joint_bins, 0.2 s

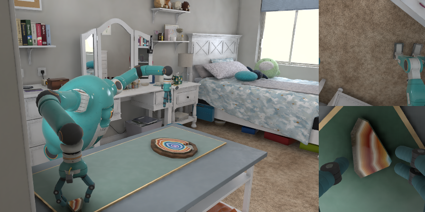R joints 108 110 -105 54 -61 79 -62, 376 -742 36, 0 0 -100, -90 -43 0, 56, tips 0 -37 146, 12 36 147, -12 36 147. L joints 58 106 -16 112 -73 95 -57, 428 406 110, 0 0 -100, 0 -100 0, 126, tips 0 75 145, 12 -74 147, -12 -74 147. Torso joints 344. Base. Camera 842 -1455 575, -24 94 -25, 97 25 2

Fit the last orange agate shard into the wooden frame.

126 127 127 128 131 125 127 115 128 128 128 128 128 128 128 128 128 128 129 128 128 128 127 128 255 128 128 128 128 128 128 128 128 128 128 128 128 128
